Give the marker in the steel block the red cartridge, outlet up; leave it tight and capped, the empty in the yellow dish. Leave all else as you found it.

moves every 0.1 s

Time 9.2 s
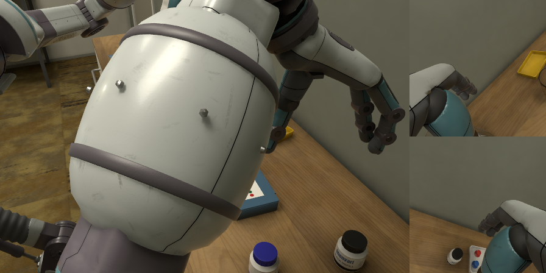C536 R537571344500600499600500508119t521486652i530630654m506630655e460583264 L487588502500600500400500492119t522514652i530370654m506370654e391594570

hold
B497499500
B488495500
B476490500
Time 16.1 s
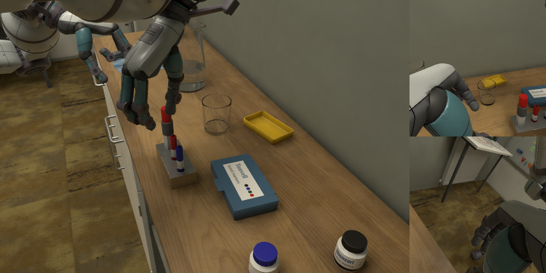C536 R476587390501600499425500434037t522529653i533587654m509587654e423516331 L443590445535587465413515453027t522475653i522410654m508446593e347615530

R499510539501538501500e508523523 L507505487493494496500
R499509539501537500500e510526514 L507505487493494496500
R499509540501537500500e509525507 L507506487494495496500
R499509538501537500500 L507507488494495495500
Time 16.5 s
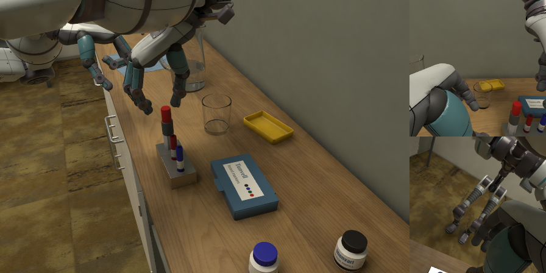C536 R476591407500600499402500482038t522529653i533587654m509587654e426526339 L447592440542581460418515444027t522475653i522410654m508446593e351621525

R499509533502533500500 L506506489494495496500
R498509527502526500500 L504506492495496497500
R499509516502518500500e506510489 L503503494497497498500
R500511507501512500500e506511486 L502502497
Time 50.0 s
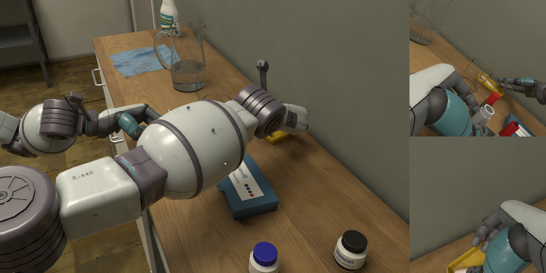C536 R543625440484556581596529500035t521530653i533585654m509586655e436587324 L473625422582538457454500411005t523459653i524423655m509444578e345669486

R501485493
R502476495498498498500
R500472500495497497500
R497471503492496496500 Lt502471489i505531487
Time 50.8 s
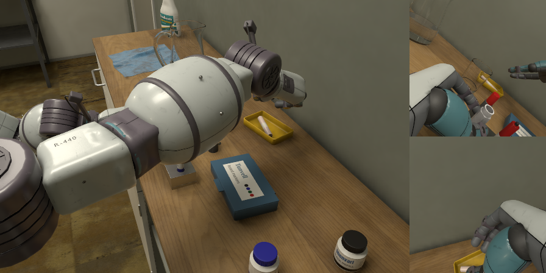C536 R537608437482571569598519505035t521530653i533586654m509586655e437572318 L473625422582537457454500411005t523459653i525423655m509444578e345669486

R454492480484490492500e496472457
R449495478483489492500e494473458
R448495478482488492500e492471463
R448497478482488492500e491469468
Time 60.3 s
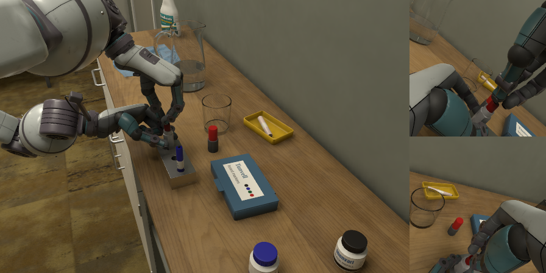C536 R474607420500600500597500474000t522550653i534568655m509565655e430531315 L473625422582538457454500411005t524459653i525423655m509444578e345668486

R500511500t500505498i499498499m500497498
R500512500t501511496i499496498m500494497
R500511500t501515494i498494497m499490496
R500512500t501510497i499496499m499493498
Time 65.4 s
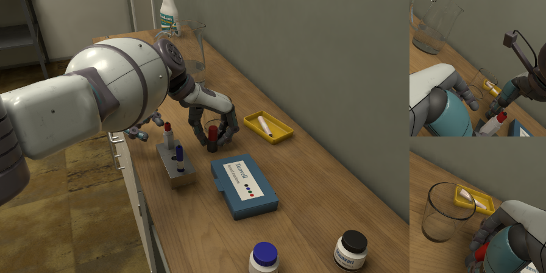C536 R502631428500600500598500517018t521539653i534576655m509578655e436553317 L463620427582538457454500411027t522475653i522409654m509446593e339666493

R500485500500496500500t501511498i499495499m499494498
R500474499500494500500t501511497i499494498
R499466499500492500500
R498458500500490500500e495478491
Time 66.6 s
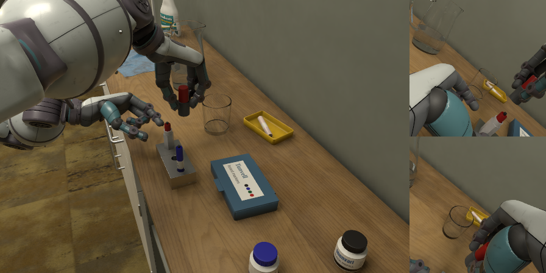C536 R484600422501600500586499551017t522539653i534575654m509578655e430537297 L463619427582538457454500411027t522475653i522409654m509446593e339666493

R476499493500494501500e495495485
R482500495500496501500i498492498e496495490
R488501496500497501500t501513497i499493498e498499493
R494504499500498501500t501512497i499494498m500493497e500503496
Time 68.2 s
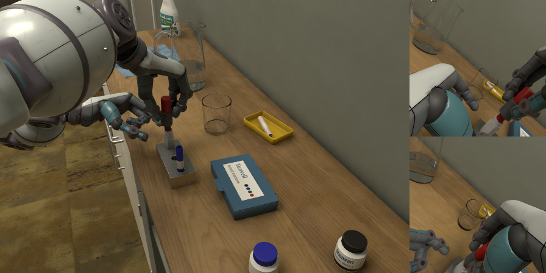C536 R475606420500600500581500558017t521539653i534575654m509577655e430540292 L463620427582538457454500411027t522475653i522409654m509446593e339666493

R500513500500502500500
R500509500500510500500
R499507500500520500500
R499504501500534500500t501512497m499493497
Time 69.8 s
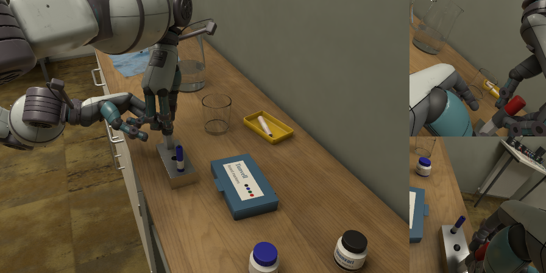C536 R476611420501600500457501410017t521539653i534575654m509577654e427538355 L463619427582538457454500411027t522475653i522409654m509446593e339666493

R500502500500556501500
R500502500501555501500e511521484
R500502500501558501500
R500502500501559501500
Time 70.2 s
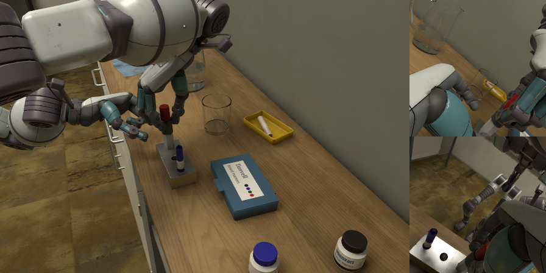C536 R476611420501600499405501469016t521539653i534575654m509577654e430544351 L463619427582538457454500411027t522475653i522409654m509446593e339666493

R500502500501557501500e513505446
R500501500502554501500
R500501500502556501500
R500501500502559500500
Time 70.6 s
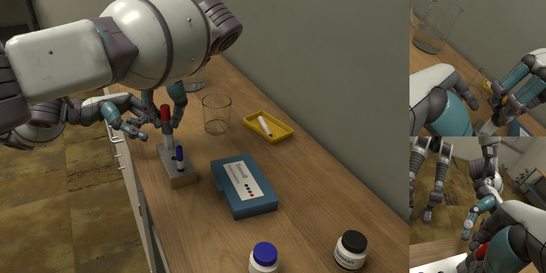C536 R476611420501600498412502547017t521539653i534575654m509577654e433542328 L463620427582538457454500411027t522475653i522409654m509446593e339666493

R500502500502562500500
R500501500502561500500t501512497i499495499m500493498
R500502500503550500500t500505499i500498499m500497499
R500502500503536500500t500499500i500501500m500501500
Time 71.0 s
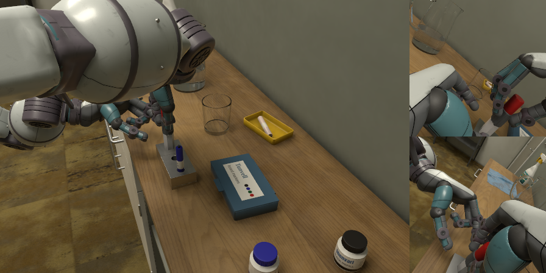C536 R475611420500600498474502597017t521538653i534575654m509577654e428528307 L463619427582537457454500411027t522475653i522409654m509446593e339666493

R500501499502520500500e492486484
R501500499501506500500i500501500m500501500
R502500499501493500500t501500500i500501500m500501500
R501500500501483500500t501498500i500503500m500503500
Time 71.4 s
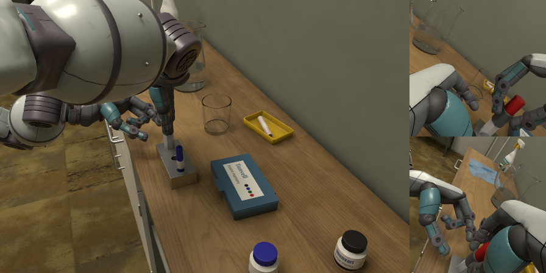C536 R475611420500600500487500599021t521537653i534576654m509579654e427526303 L463620427582538457454500411027t522475653i522409654m509446593e339666493

R501500501500467500500t500495500i500508500m500506500
R501500501500451500500t500495500
R501501501500442500500t500497500m500502500
R501501502500439500500i499501500
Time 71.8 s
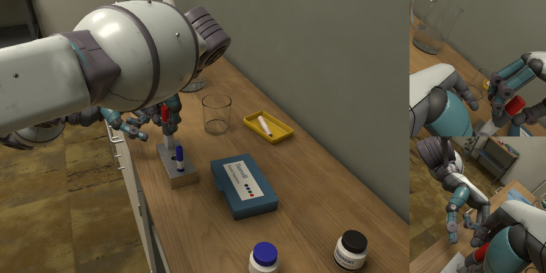C536 R476611419501600501432500573032t521532653i534584654m509584654e433542314 L463620427582538457454500411027t522475653i522409654m509446593e339666493

R500500502499439500500
R499499502498440500500
R499499502498448500500e496520560
R499500502498456500500
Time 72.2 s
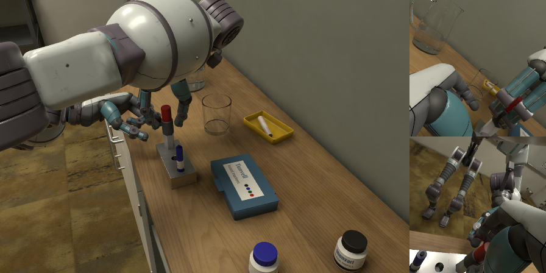C536 R476611420500600502400500499032t521532653i533584654m509584654e434551340 L463619427582538457454500411027t522475653i522409654m509446593e339666493

R500501500498461499500e490493539 Le499501501
R500499501498459499500e482467539
R499498501498455499500e480460538
R499498501499451499500
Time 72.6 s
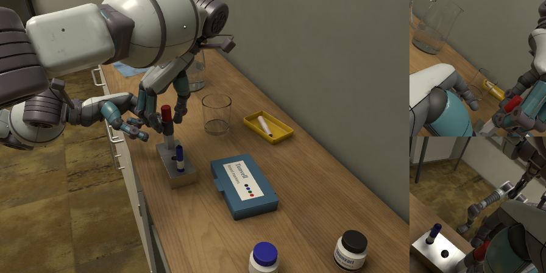C536 R476611420499600501418500442032t521532653i533584654m509584654e428543355 L463619427582538457454500411027t522475653i522409654m509446593e339666493

R500500500499446499500e492479505
R501500499499442499500e501491485
R500500499500440499500e509501471
R500500500500439499500e512507459
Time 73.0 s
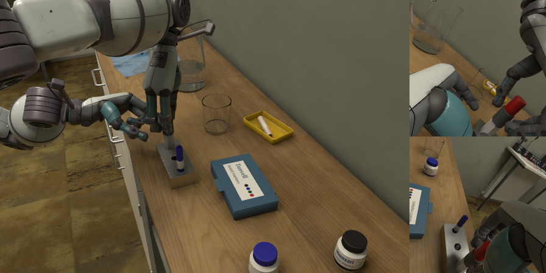C536 R476611420498600500485500401032t521532653i533584654m509584654e428539351 L463620427582538457454500411027t522475653i522409654m509446593e339666493

R500499501501439498500
R499498501501440498500
R499498500501440499500
R499498499501439499500e503492442
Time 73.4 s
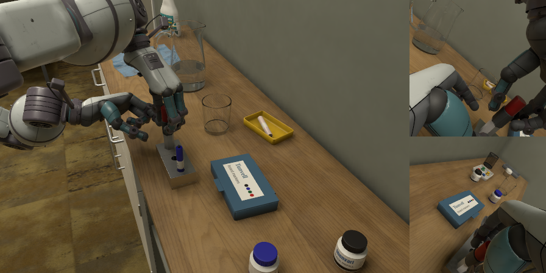C536 R475611420499600500566500425032t521532653i533584654m509584654e431535333 L463619427582537457454500411027t522475653i522409654m509446593e339666493

R500499499501439499500
R500500499501440500500t500503500i500498500m500498500
R499499499501442500500t500505500i500496500m500495500
R499499499502445500500t500505500i500496500
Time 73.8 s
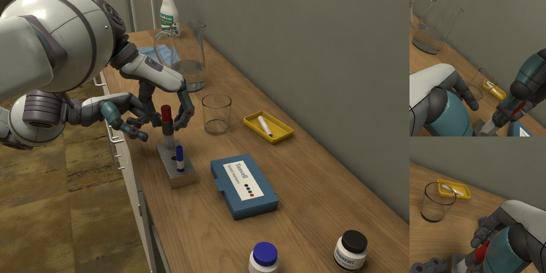C536 R475611420499600498600501501028t522534653i533582654m509582654e432536308 L463620427582538457454500411027t522475653i522409654m509446593e338666493

R499499499503455500500t500505500i500496500m500495500
R500500499502466500500t500504500i500496500m500495500
R500499501502481500500t500501500i500496500m500499500
Ri501500500
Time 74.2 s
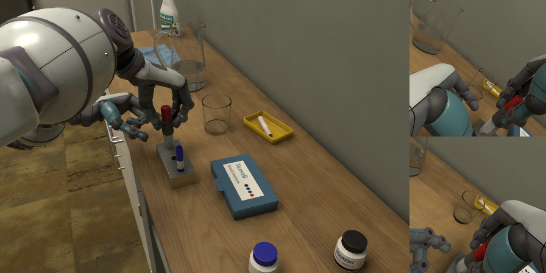C536 R475611420500600499588500548020t522537654i533578655m509577655e431542295 L463620427582538457454500411027t522475653i522409654m509446593e339666493

Rt500507498i500498499m500498499
Rt501514496i499496498m500494497
R500500500500502500500t501515496i499494498m500493497
R500501500500513500500
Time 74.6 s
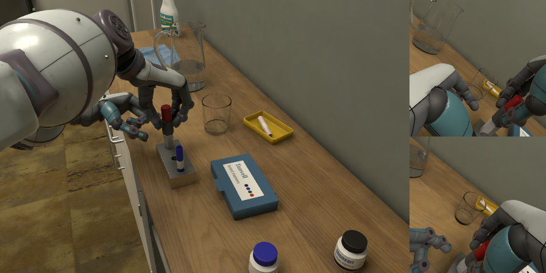C536 R475611420500600500588500548018t522539653i534577654m509577654e431542294 L463620427582538457454500411027t522475653i522409654m509446593e339666493

R500501501500527500500e501487523
R500501501500541500500t501514496i499494498m499493497
R500501502499551500500t501515495m499492497
R500501502499557500500
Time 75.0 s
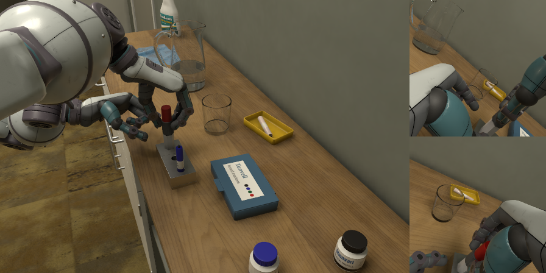C536 R475611420499600501600501497017t521539653i534577654m509577654e432537307 L463619427582538457454500411027t522475653i522409654m509446593e339666493

R500501501498559500500t501515496e501495565
R500501501498560500500
R500501501498560500500e497503563
R500501501498560500500
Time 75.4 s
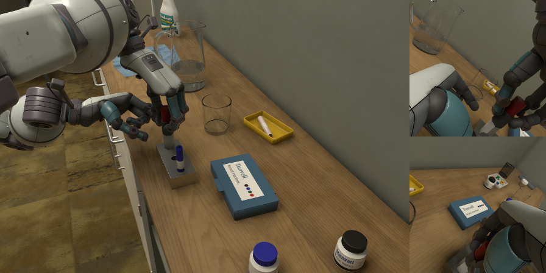C536 R476611420500600502564502423017t521539653i534577654m509577654e432537332 L463619427582538457454500411027t522475653i522409654m509446593e339666493

R500501501498560500500e496514552
R500502500498559501500e492506547
R500502500499559501500e487492545
R499501501499560500500e487492539
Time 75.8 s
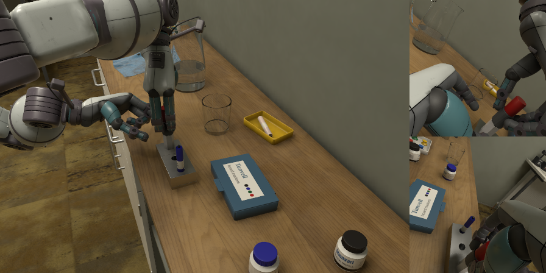C536 R476612420500600501484501401017t521539653i534576654m509577654e428539351 L463620427582538457454500411027t522475653i522409654m509446593e339666493

R500501501499559500500e493503527
R501501500500557501500
R501501499500555501500
R501501499500553501500
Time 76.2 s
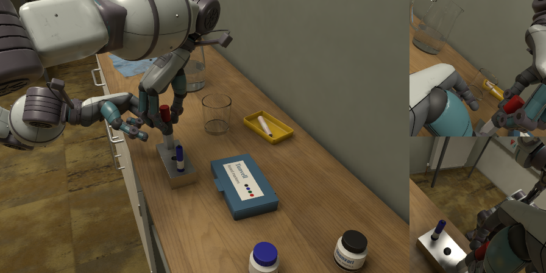C536 R476611420501600500416501445017t521540653i534577654m509577654e428542355 L463620427582538457454500411027t522475653i522409654m509446593e339666493

R500501500500552501500e513517464
R500501499501553501500 Le500499501
R500501499502556501500e512502437
R500500499501559500500
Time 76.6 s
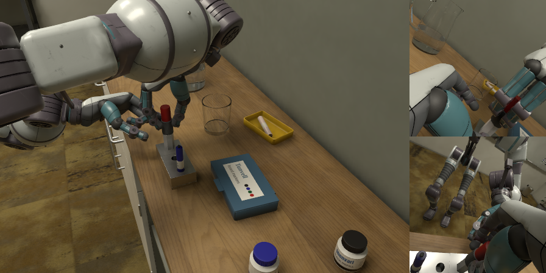C536 R476612420501600499402501519017t521540653i534577654m509577654e433545338 L463619427582537457454500411027t522475653i522409654m509446593e339666493

R499501499501560500500
R499501499502559500500
R499500500503559500500e487465437
R499501499502554500500t501508498i499497500m500495499
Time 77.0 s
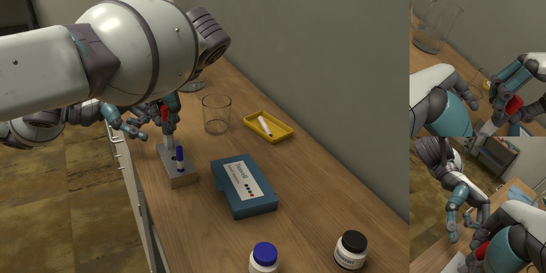C536 R476612420500600498450502587017t521540653i534577654m509577654e431535311 L463620427582538457454500411027t522475653i522409654m509446593e339666493

R499501499502543499500t500501500i500499500m500499500
R499500500502527499500t500499500i500501500m500501500e488477481
Re497497488
R501500500501499500500t501500500i500502500m500501500
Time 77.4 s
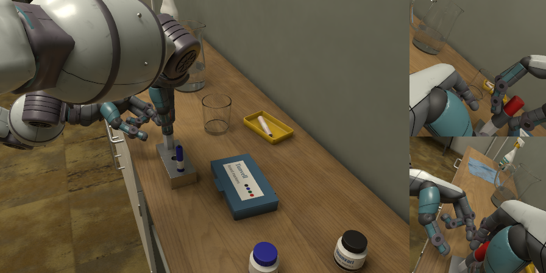C536 R475611420500600499491501600021t520537653i534578654m509579654e427525303 L463619427582537457454500411027t522475653i522409654m509446593e339666493

R501500500501489500500t501500500m500501500
R500500501500475500500t500496500i500505500m500504500
R500500501500458500500i500504500
R501500501500445500500i500502500
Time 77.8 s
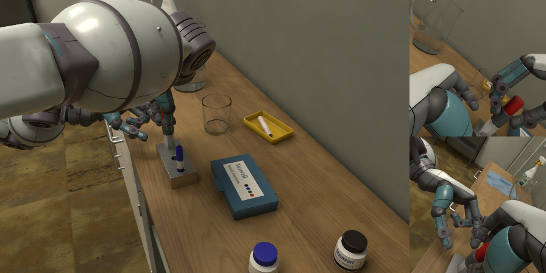C536 R475611420500600500458500591027t521534653i534582654m509582654e431536307 L463619427582538457454500411027t522475653i522409654m509446593e339666493

R501501501500440500500
R500501502499439500500t501499500m500501500
R499500502499439500500i500501500
R499499502499442500500
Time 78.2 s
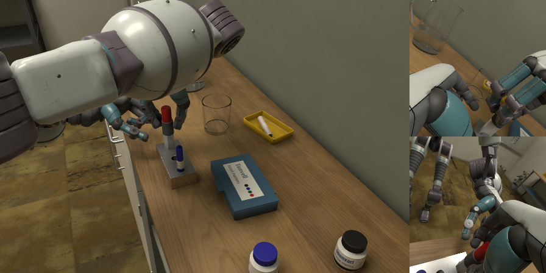C536 R476612420500600502404500527029t521533653i534582654m509583654e435549332 L463620427582538457454500411027t522475653i522409654m509446593e339666493

R499500501498449500500
R500500501498454499500i500501501
R500500501498455499500e485478542 Le499500501
R499500501498453499500e481464539
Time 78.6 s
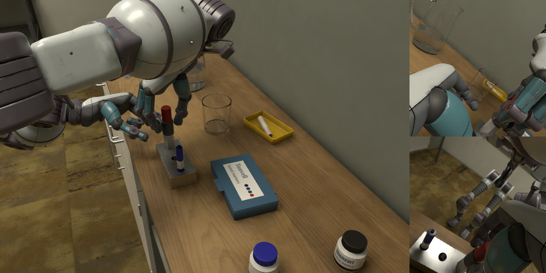C536 R476612420499600502409500459030t521533653i534584655m509584654e431548351 L463620427582538457454500411027t522475653i522409654m509446593e339666493

R499498501498451498500
R499499500499446498500
R500500499499442499500e500489488
R500499499499440499500e509503472
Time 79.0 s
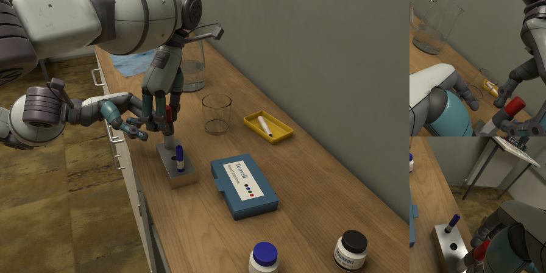C536 R475612420499600501463500407030t521533653i534584655m509584654e427538355 L463619427582537457454500411027t522475653i522409654m509446593e339666493

R500499500500439499500e513509462
R501499500500439498500
R500499500500439498500
R499497500500439499500
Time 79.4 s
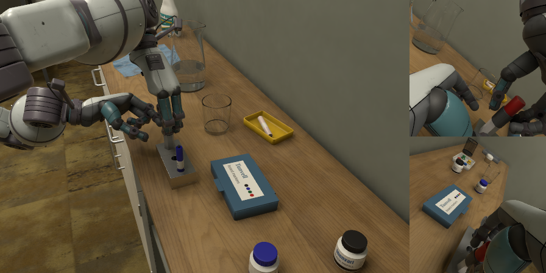C536 R476612420499600500547500412030t521533653i534584655m509584654e431537338 L463620427582538457454500411027t522475653i522409654m509446593e339666493

R498498500501439500500e503491444
R499499499501440500500
R500500499502440500500t500502500i500496500m500498500
R500500499502440500500t500505500i500494500m500495500
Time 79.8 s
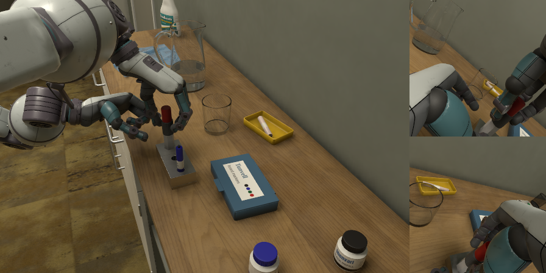C536 R475612420499600499598501478030t521533653i534583655m509583654e432535315 L463620427582538457454500411027t522475653i522409654m509446593e339666493

R499499499502443499500i500493500
R499498499502453499500t500504500i500493500m500495500
R500499500502466500500t500504500i500493500m500495500
R501499501502481500500t500499500i499498499m500498500
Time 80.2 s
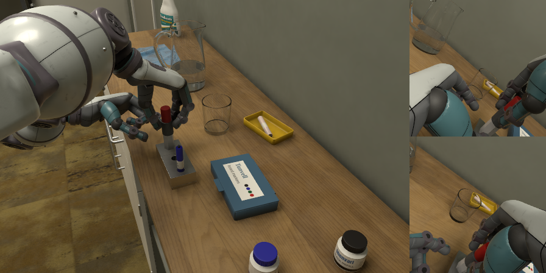C536 R475611420500600499590500543020t522537654i534576656m509578655e431541296 L463619427582538457454500411027t522475653i522409654m509446593e339666493

Rt500506498i499496498m500498499
Rt501513496i498494497m500496497
Rt501518495i499492498m500494497
R500500500500501500500t501519494i498491497m500492496
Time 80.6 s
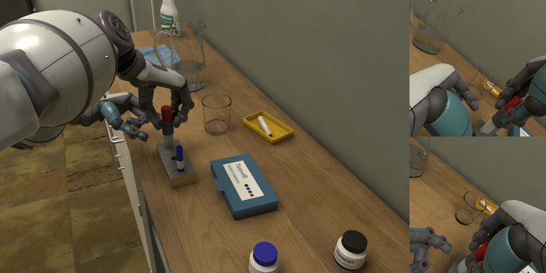C536 R475611420500600500587500549017t522538653i534575655m509577654e431542294 L463620427582538457454500411027t522475653i522409654m509446593e339666493

R500500500500507500500t502524492i498488496m499490496
R500500500500516500500
R500500500500526500500t502524492i498487496m499489496
R499500501500535500500e502487533
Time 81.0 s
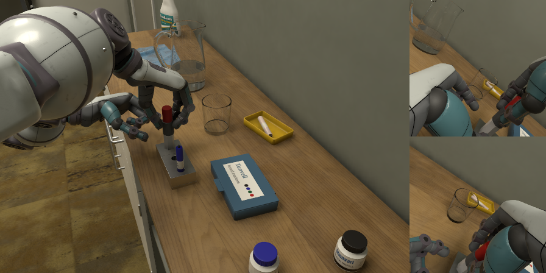C536 R476612420500600501596500529016t521540652i534574655m508577654e431540299 L463619427582538457454500411027t522475653i522409654m509446593e339666493

R499501501499543500500
R499501502499549500500
R500501501498552500500e501493558
R500502501498553500500
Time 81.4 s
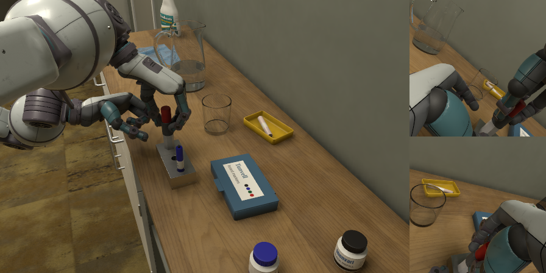C536 R476612420500600502593501464015t521539653i534573655m508577654e432537317 L463620427582538457454500411027t522475653i522409654m509446593e339666493

R499502501498553500500e498501557
R499502501499552501500e496501554
R500501501499552501500e498513547
R500501501498553501500
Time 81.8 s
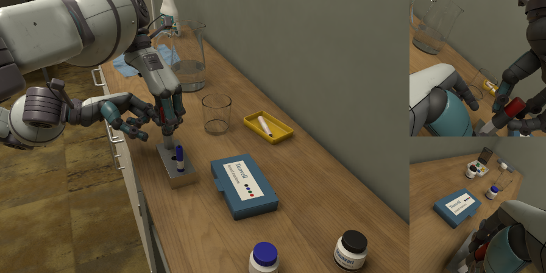C536 R476612420500600502543501410015t521539653i534573655m508577654e431539338 L463619427582538457454500411027t522475653i522409654m509446593e339666493

R500502500498553501500e494509542
R499502501499552501500e488491541
R499501501499552500500e487489537
R499501501499552501500e490498527
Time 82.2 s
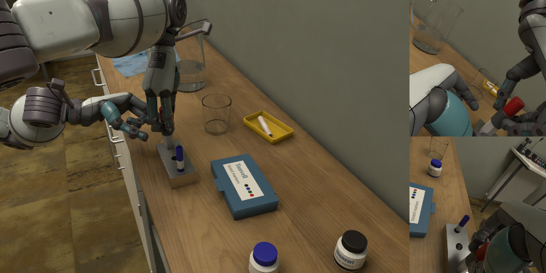C536 R476612420501600500469500405015t521539653i534573655m508577654e427539353 L463619427582538457454500411027t522475653i522409654m509446593e339666493

R501502500500552501500e498508516
R501501501501551501500e506518498
R500501500501545500500e513526483
R500501499500540501500t505524492m500488495e515531474 Le500500500
